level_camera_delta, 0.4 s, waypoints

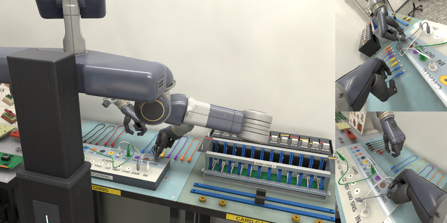R -36 711 1257, -44 86 -25, -25 15 96, 0, tips 11 36 124, 16 56 126, 7 45 62, -10 43 55, -22 42 51. L -129 713 1407, 1 100 0, -95 1 32, 6, tips 18 -32 106, 18 -62 108, 7 -43 75, -10 -40 66, -21 -39 60. Base. Camera 787, 0 39 92, 100 -1 0

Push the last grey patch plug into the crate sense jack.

R500502500500500500500t506524491i504477490m500500501r500499500l500500500 L499501501500500500501t500500500i500500500m500499499r500500499l500500500 B500500500
